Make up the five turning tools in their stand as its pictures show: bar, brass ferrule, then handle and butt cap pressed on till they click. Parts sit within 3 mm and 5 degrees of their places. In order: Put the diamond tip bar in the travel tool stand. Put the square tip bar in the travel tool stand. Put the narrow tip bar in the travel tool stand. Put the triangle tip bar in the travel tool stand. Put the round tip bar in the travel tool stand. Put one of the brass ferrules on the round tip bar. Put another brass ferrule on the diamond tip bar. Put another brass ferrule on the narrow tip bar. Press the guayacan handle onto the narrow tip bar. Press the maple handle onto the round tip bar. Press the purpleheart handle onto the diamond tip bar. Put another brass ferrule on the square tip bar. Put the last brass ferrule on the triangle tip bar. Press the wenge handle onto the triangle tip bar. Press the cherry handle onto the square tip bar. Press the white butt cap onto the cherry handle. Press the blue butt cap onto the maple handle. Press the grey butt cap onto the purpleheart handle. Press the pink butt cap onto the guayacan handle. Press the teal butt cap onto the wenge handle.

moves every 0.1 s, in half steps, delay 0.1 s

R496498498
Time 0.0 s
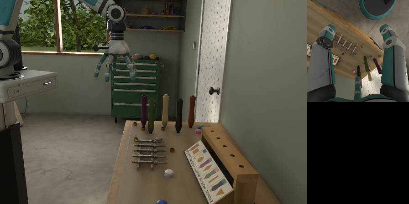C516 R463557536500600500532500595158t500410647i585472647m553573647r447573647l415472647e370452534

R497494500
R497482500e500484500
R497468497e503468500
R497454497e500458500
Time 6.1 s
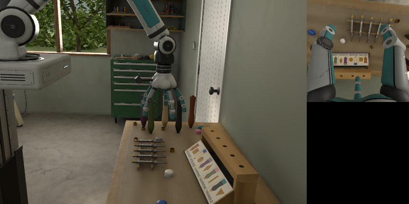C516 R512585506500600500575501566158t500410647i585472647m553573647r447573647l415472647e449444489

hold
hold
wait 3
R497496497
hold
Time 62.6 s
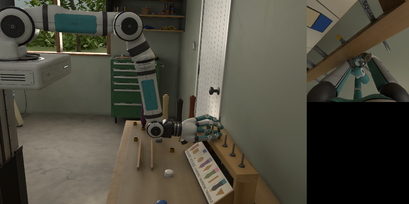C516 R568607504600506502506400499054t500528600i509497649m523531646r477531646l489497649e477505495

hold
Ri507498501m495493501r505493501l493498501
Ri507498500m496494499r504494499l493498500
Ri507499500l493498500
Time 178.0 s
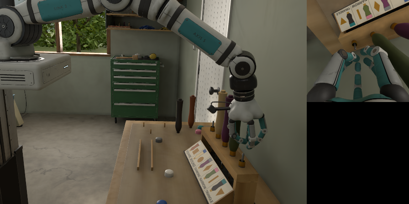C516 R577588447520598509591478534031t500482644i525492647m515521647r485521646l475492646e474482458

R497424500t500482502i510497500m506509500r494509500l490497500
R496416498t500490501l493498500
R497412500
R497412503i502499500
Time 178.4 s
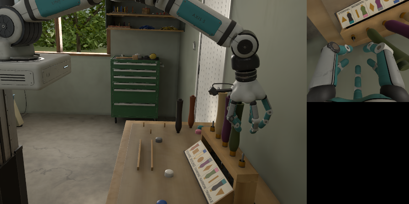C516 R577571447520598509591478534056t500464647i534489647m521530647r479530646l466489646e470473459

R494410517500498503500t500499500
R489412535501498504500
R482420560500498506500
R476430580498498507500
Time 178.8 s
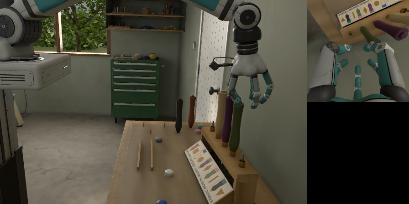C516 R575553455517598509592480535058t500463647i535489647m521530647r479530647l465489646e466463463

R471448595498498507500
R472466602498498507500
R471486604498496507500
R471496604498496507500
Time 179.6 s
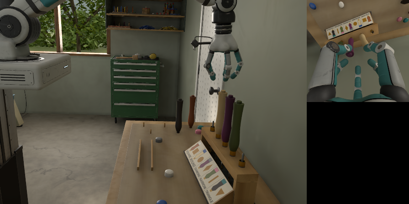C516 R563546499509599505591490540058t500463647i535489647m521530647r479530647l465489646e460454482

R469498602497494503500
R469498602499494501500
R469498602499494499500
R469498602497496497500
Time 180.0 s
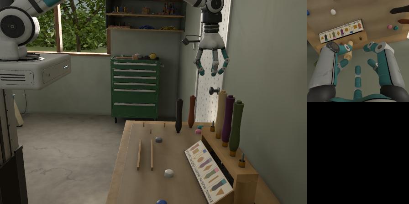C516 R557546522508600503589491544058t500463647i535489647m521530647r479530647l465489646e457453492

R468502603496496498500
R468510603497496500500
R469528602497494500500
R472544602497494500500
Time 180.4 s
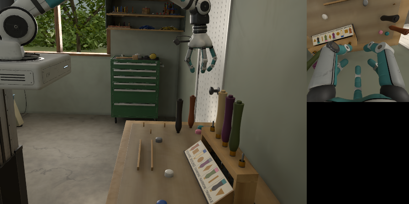C516 R550549544509600501588492547058t500463647i535489647m521530647r479530647l465489646e456456503

R471562604496496501500
R469576602496496501500
R469584602497496500500
R469584602499496499500
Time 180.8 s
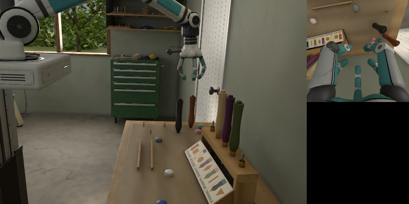C516 R544565567508600497586495550058t500463647i535489647m521530647r479530647l465489646e458469516

R468584598500496494500
R470582591503498492500
R476572574503498492500
R482562552503498494500
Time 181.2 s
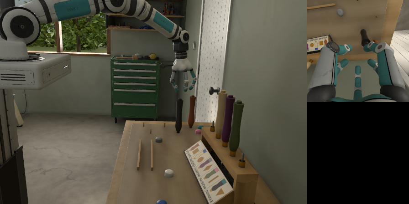C516 R539583587512599497585491552058t500463647i535489647m521530647r479530647l465489646e457485527

R490542528
R494524511503500497500
R496508501
R497500497
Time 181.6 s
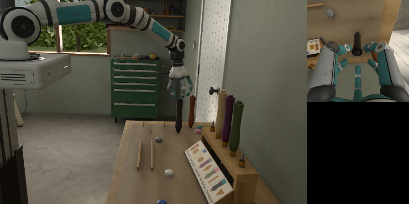C516 R538590591514599499585489552058t500463647i535489647m521530647r479530647l465489646e457490530

hold
hold
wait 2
R497496494
hold
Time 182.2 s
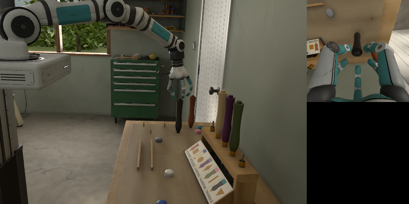C516 R538590591514599499585489552058t500463647i535489647m521530647r479530647l465489646e457490530

hold
hold
R496510496t500504500i497501500m498497500r502497500l503501500
R497522494t500507500i493502500m496494500r504494500l506502500
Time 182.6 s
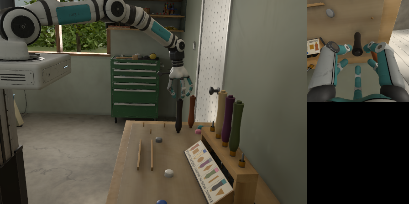C516 R538590591514599499585489552057t500464647i535489647m521530647r479530647l466489646e457490530

R499534493t500510500i490503500m494491500r505492500l509503500
R499536493t500511500i489504500m494490500r506491500l511503500
R497536494t500504499i497501499m498497499r502497499l503501499
R497528497t500509496i488504495m493490495r507490495l511504495
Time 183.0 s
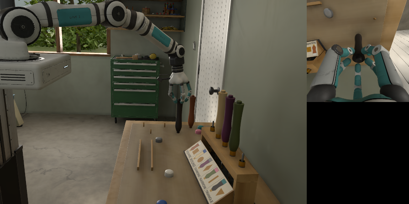C516 R538598590514599499585489552035t500475647i525492647m515521647r485521647l475492646e458495530

R496522498t500502500i498500500m499499500r501499500l501500500
R496512498t500503501i498501501m498498501r501498501l502501501
Rt500504498i493502497m496494497r504494497l506502498
Rt500515491i478507486m486481486r514481486l521507487
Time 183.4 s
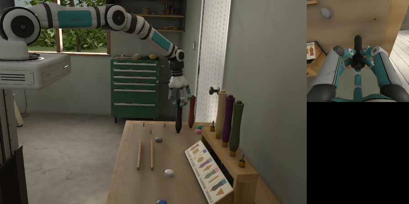C516 R538602590514599499585489552029t500478646i521493646m513518646r486519646l478493646e458498530

Rt500523484i468510475m480472474r520473475l532510476
Rm481473476r520474477l530510477
Ri470510477
hold
Rm481474476
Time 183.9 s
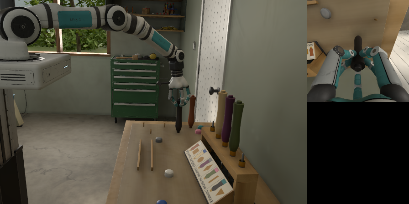C516 R538602590513599499585489552025t500480644i519494644m512517644r487517644l481494644e458498530

Rl530509478
R499492499
R499484499
R497468497
R496450496
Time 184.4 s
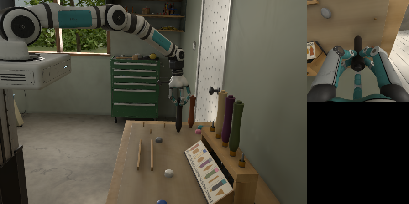C516 R538599590513599499585489552025t500480644i519494644m512517644r487517644l481494644e458496530

R500434489499502499500
R504420477
R506414456497500503500
R510412434495500507500
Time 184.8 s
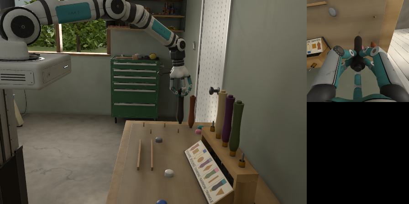C516 R539584586513599498585490552025t500480644i519494644m512517644r487517644l481494644e457483527

R513414414495502510500
R516412403495502510500
R515412396497502506500
R513414393498504504500
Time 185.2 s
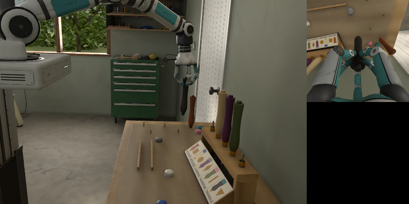C516 R543566566508600495586496551025t500480644i519494644m512517644r487517644l481494644e457468516

R510420393
R510432393499502501500
R510448393499504501500
R510466393500504503500
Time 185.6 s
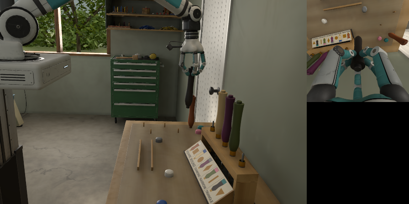C516 R545552543506600495587497549025t500480644i519494644m512517644r487517644l481494644e454455504

R510482393500504506500
R508492391500506506500
R510496393498506504500
R508498394500506503500
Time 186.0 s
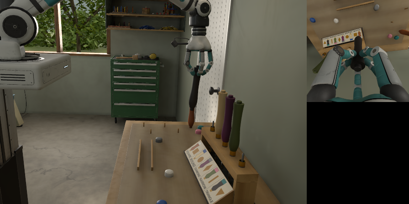C516 R548550521503600495589500545025t500480644i519494644m512517644r487517644l481494644e455451494

R508498394500504503500
R510496393500504503500
R511496391500506503500
R513498393501506501500
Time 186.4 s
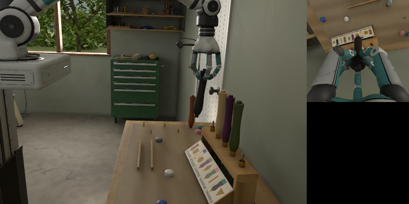C516 R551549498500600495591502542025t500480644i519494644m512517644r487517644l481494644e456450485

R515498393503506500500
R517498395501506499500
R520496395500506497500
R524496396502506496500
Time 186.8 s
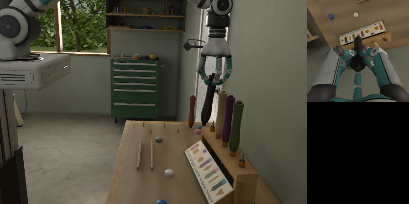C516 R555550476500600497593501538025t500480644i519494644m512517644r487517644l481494644e459451475

R528498398500504494500
R536498401500502492500
R546498411499500490500
R555500424499500487500
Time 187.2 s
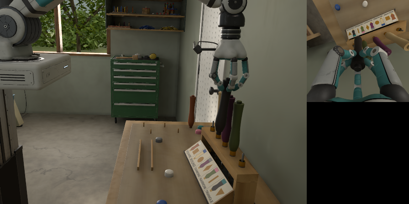C516 R563550455505600497593496536025t500480644i519494644m512517644r487517644l481494644e463457466

R557508444499498487500
R549520468498496489500
R534526487498496491500
R517522498
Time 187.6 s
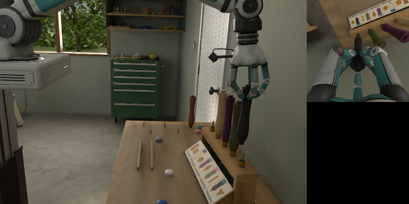C516 R575554447513599497592489538025t500480644i519494644m512517644r487517644l481494644e468466463

R504514499500498497500
hold
hold
hold
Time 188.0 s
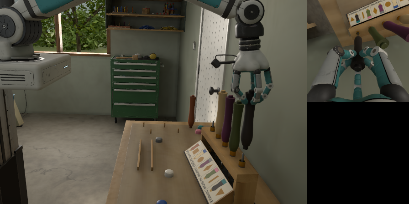C516 R576556447514599497591488539025t500480644i519494644m512517644r487517644l481494644e469468462

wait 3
R496498501
hold
hold
R497498500
hold
hold
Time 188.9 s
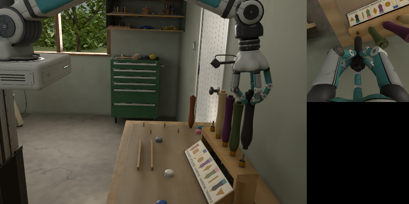C516 R576556447514599497591488539025t500480644i519494644m512517644r487517644l481494644e469468463

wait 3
R496498498500500503500i470511478m481473477r521475477l530509477
R494502497498500504500
R496506496498500504500
R496510498
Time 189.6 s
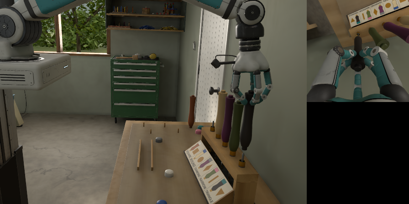C516 R575557447511599496592491539025t500480644i519494644m512517644r488517644l481494643e470469463

R497514500
R497516500
R496514498
R496512498
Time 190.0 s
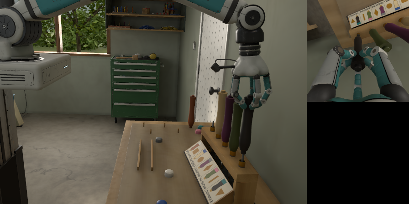C516 R575561447511599496592491539025t500480644i519494644m512517644r488517644l481494643e470471462

hold
R497502500
hold
hold
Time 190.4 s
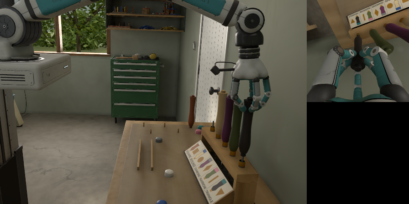C516 R575562447511599496592491539025t500480644i519494644m512517644r488517644l481494643e470471462

R497510497
R497522497
R496528498
R497524500
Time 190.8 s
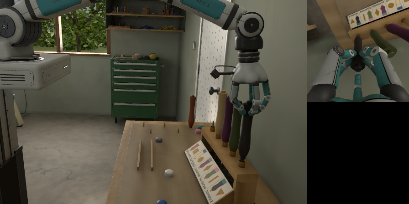C516 R575566447511599496592491539025t500480644i519494644m512517644r488517644l481494643e471473462

R497522500
R496520498
R496520498
R496524498
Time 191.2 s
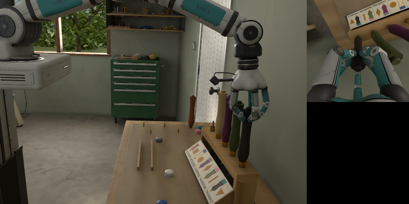C516 R575570447512599496592491539025t500480644i519494644m512517644r488517644l481494643e472475462

R496530498
R494536500t500521486i469510477m480473476r519474477l530509478
R494538500
hold
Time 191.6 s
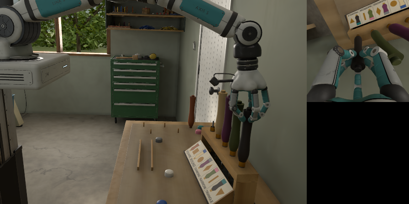C516 R576570447513599496591490539024t500481643i519494643m512517644r488517644l481494643e472476462

hold
R494514500
R494492500
R496474498
R496462498
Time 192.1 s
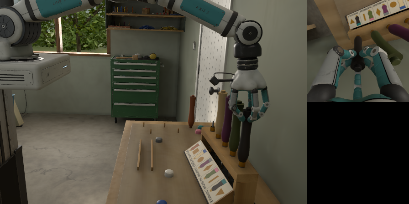C516 R575570447511599496592491539025t500480644i519493644m512517644r487516644l481494643e472475462

R493460498
R493470498
R496484498
R499492499
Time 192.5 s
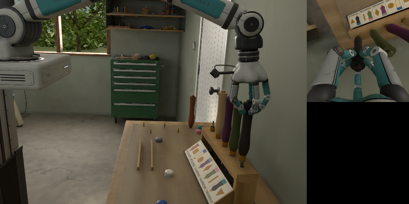C516 R575563447511599496592491539025t500480644i519494644m512517644r487516644l481494643e471472462

hold
hold
R497510500
R497522500
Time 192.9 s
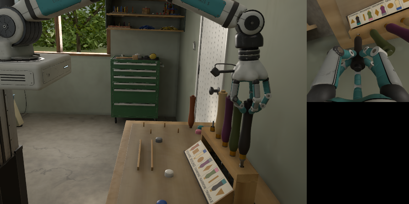C516 R575563447511599496592491539025t500480644i519494644m512517644r487516644l481494643e471472462

R497528500
R497522500
R496514498
R496506498
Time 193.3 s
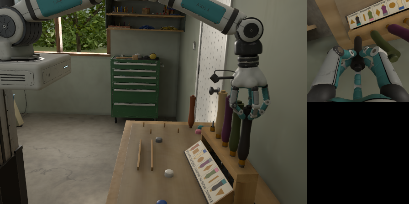C516 R575569447511599496592491539025t500480644i519493644m512517644r487516644l481494643e472474462

hold
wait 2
R497500500t500512494i483506490m489485490r511486491l516506491
Rt500499500i499500500m500499500r500499500l501500500
Ri501500500m500501500r500501500l499500500
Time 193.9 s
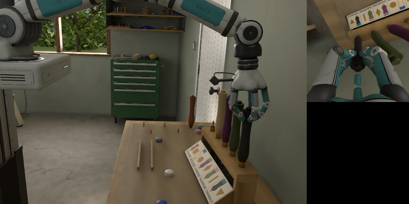C516 R575570447512599496592491539026t500479644i520493644m512517645r487517644l480493644e472475462

hold
Rt500500499i500500499m500500499r500500499l500500499
hold
hold
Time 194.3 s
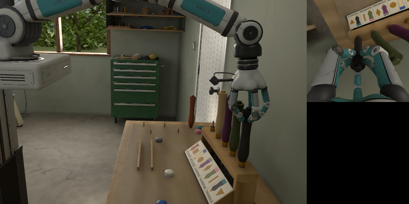C516 R575570447511599496592491539030t500478644i521493644m513519644r486518644l478493644e472475462

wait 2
R497488497
R497476497
R496458498l501500500
R493444501
